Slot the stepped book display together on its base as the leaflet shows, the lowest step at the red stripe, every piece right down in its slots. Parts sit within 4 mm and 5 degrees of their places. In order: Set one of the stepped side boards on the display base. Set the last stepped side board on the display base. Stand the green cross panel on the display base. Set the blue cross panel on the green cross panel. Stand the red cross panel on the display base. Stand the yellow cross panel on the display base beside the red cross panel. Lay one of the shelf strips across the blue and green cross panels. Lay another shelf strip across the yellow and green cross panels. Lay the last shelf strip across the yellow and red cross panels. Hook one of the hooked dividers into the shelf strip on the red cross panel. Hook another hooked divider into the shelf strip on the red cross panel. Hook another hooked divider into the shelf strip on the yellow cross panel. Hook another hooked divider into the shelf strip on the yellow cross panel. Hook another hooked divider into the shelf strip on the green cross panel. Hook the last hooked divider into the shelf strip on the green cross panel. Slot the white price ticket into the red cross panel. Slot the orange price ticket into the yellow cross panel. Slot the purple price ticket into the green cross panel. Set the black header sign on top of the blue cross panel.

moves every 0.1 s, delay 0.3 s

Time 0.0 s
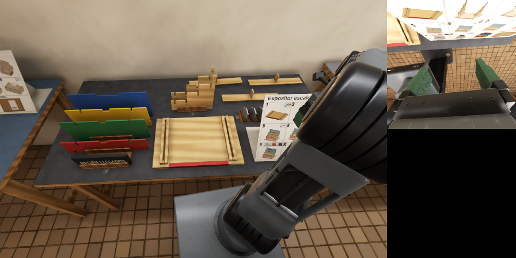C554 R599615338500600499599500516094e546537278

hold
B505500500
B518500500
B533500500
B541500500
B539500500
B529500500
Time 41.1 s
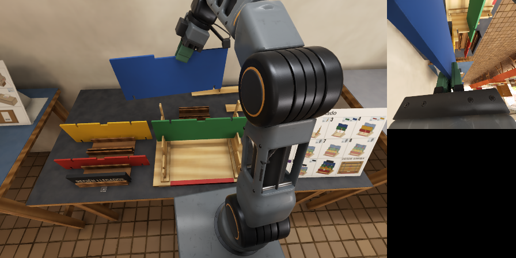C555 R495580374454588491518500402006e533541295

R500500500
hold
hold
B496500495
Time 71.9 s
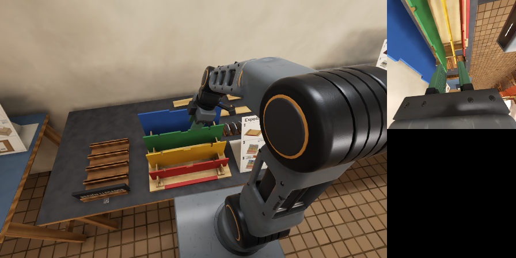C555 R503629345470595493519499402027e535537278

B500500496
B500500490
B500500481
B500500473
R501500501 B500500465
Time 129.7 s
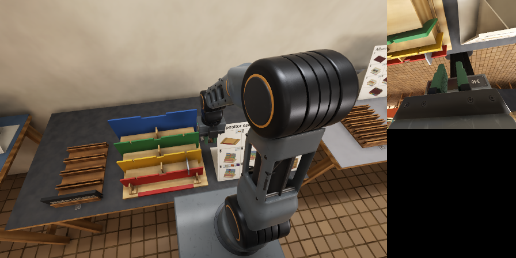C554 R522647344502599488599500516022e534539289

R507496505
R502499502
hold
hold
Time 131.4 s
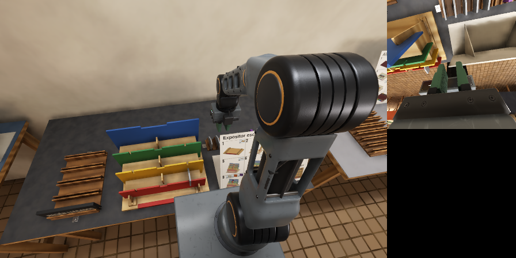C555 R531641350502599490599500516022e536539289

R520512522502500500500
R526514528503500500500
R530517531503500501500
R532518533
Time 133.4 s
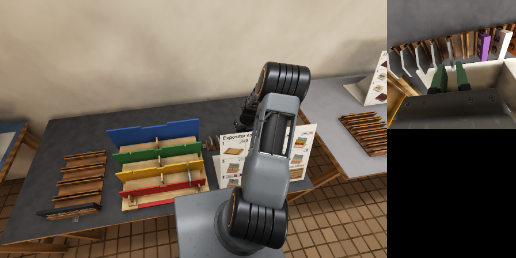C555 R565692376500600499599501516022e554571331

hold
R500510499
R500520499
R500522500
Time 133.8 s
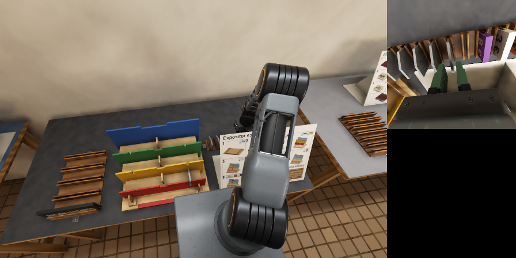C554 R565692376500600499599500516022e554571331

R500519500
R500511500
R500503500
hold
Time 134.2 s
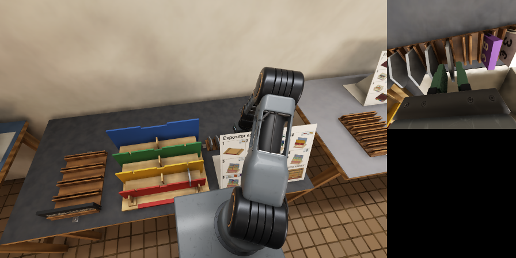C554 R565701376500600499599501516022e554577335

R500500500500500499478
hold
hold
R500499500
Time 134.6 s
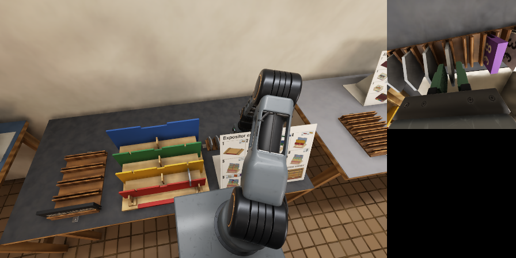C554 R565702376500600499599500516022e554578336

hold
hold
hold
hold
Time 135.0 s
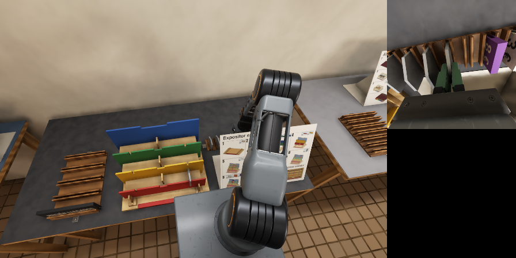C554 R565702376500600499599500516006e554578336

R500499500
R500493500
R500486500
R499478500
R499473502
R499476504
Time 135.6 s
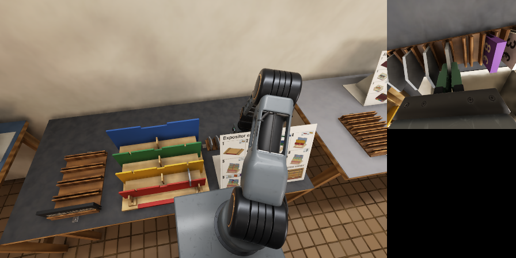C555 R565701376501600499599500516006e554577335

R499483505
R500490505
R500496503
hold
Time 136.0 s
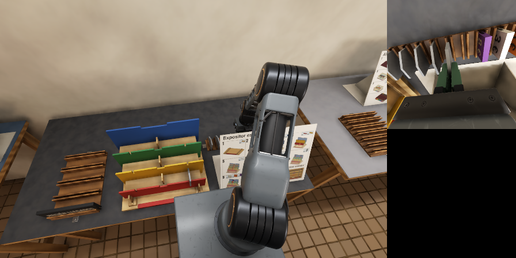C554 R564689377501600499599500516006e553569330

R500500500
hold
hold
R499492505
R498482511501500501500
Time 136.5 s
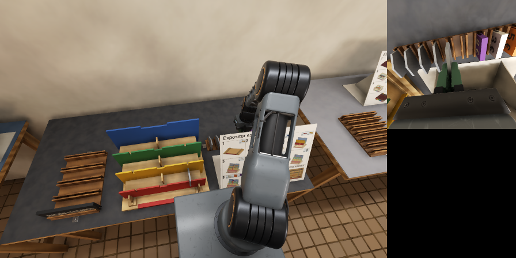C555 R564688378501600499599500516006e552569330

R498471515
R498463515
R497454508
R496449499
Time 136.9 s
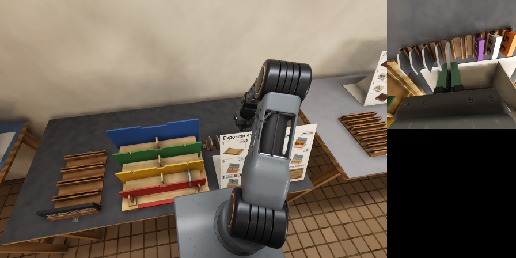C555 R564680382500600500599500516006e551566328

R494447493
R491448490
R487451485
R482455479
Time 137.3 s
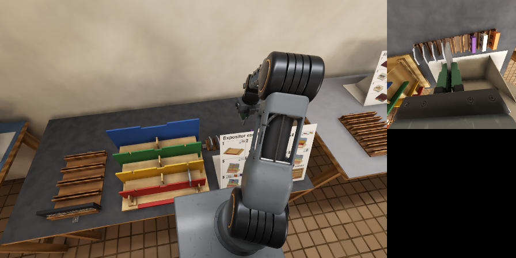C554 R562658383500600501599500516006e548555318

R475461473
R469469468
R465480465
R462489464
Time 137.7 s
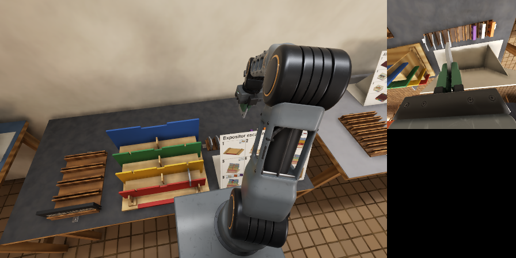C555 R554638374500600501599500516006e543544302

R460497463
R459503463
R458506464
R457508466
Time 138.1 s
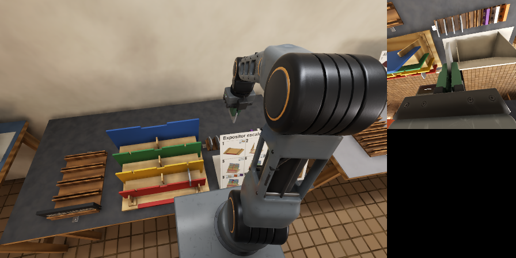C554 R538632359500600501599499516006e538538286

R456509467
R456509467
R455508468
R454508469
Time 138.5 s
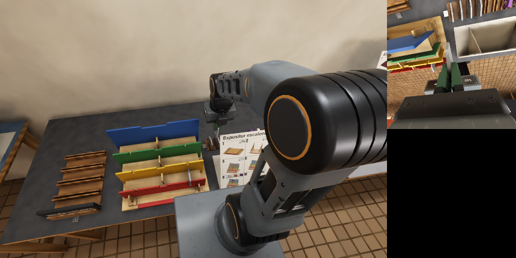C554 R519635344501600501599499516006e536536276

R453508471
R453508471
R452508472
R451508474
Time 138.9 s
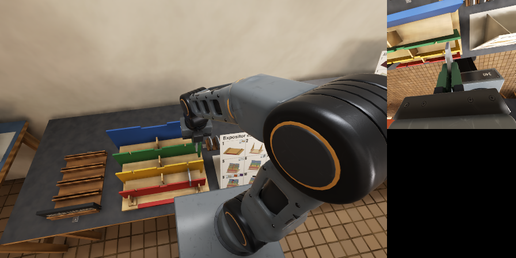C554 R499638330501600501599499516006e535536273

R451509475
R450509476
R450510477
R450512479
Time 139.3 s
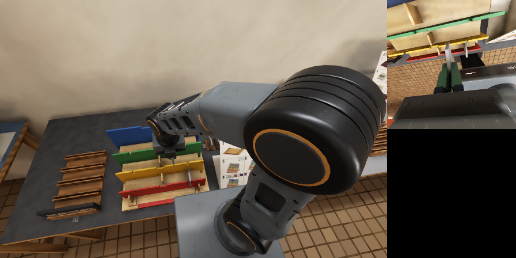C555 R478641319501600501599499516006e528537276

R450515480
R452518482
R460521486
R471526490
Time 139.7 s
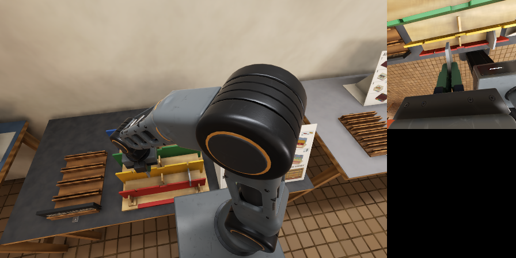C554 R459646311501600501599499516006e517539279

R485534495
R494539498
R499535500
R500526500500500500500
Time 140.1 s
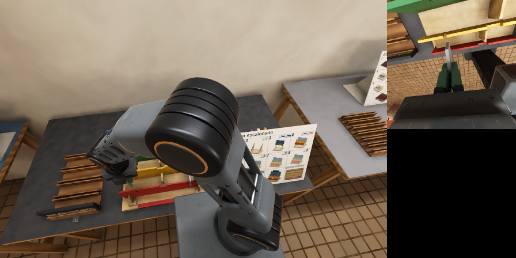C554 R443658305501600501599499516006e499548283

R501514500
R500506500
hold
hold
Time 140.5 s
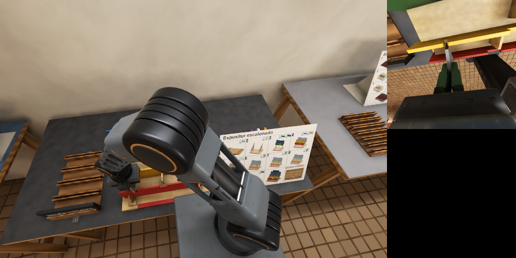C555 R443669305500600500599499516006e492553285

hold
R501501501
R500503503
R500506502
R500508500
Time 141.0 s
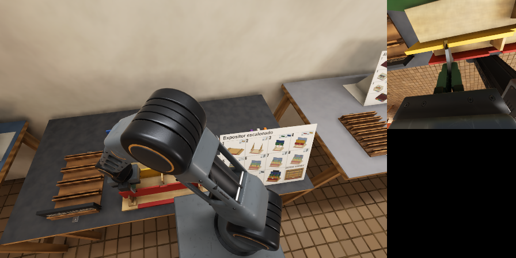C554 R443670305500600501599500516006e492553286

R500510500
R500511500
R500512500
R500513500
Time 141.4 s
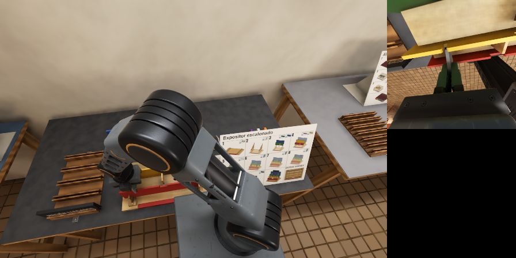C554 R443674306501600500599499516006e490555287

R500511500
R500509500
R500505500
hold
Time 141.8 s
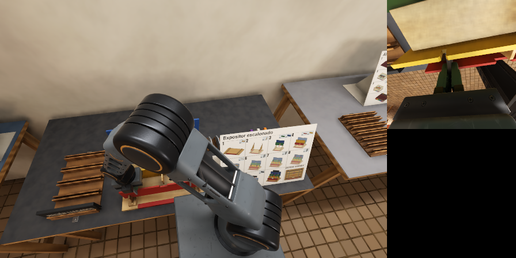C555 R443679305501600500599499516006e487558288

hold
R500502500500500500516
hold
hold
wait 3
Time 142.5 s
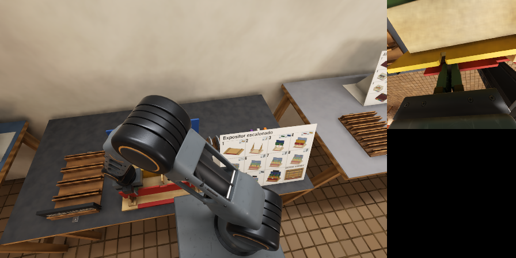C554 R443680306501600500599499516006e486559288

R501498500
R500489500
R501479500
R503469501
